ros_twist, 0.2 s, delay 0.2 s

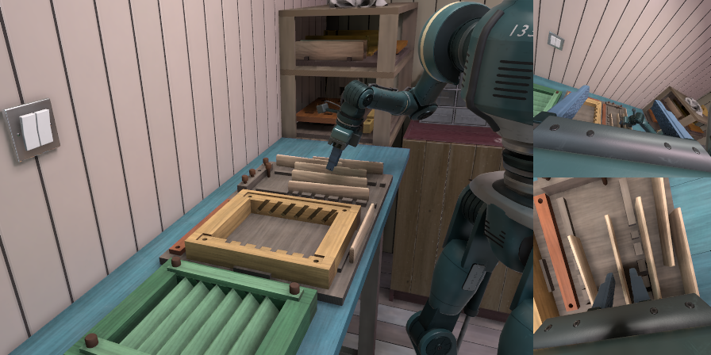R 291 -367 89, 24 -20 -95, -60 -80 2, 27. L 284 101 574, 59 -78 -18, -71 -62 35, 110. Base. Camera 713 720 529, -19 -90 -38, -97 22 -4

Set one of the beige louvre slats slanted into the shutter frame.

right_twist: {linear: {x: 0.007, y: 0.012, z: -0.078}, angular: {x: 0.00, y: 0.00, z: 0.02}}
right_gripper: {position: 0.027}
left_twist: {linear: {x: 0.000, y: 0.000, z: 0.000}, angular: {x: 0.00, y: 0.00, z: 0.00}}
left_gripper: {position: 0.110}
cmd_vel: {linear: {x: 0.000, y: 0.000}, angular: {z: 0.00}}
